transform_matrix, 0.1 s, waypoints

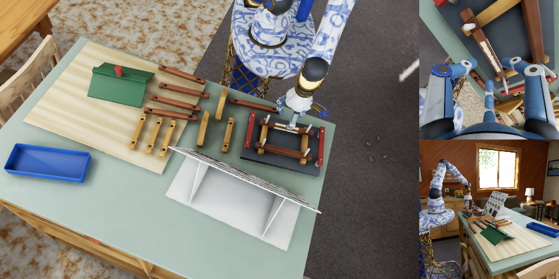R 443 64 92, 0 0 -100, 34 -94 0, 51, tips 0 -33 146, 29 16 146, -29 17 147. Base. Camera 1101 -265 1022, -51 5 -86, -3 100 7
matrix: 0.939 0.345 -0.004 0.443 0.345 -0.939 0.000 0.064 -0.004 -0.002 -1.000 0.092; gripper: 0.051; thumb: 0.000 -0.033 0.146; index: 0.029 0.016 0.146; middle: -0.029 0.017 0.147
base: 0.000 0.000 0.000

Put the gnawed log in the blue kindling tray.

matrix: 0.944 0.330 0.001 0.444 0.330 -0.944 0.001 0.065 0.002 0.000 -1.000 0.051; gripper: 0.050; thumb: 0.000 -0.034 0.146; middle: -0.029 0.017 0.146
